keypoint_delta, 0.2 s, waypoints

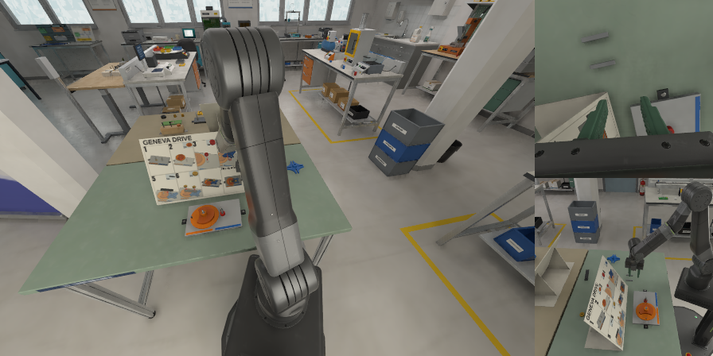R -83 568 551, 0 100 -1, 7 -1 -100, 44. Base. Camera 675, 0 70 71, 100 0 0

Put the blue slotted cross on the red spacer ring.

R610500599502500502498500502 B500500500
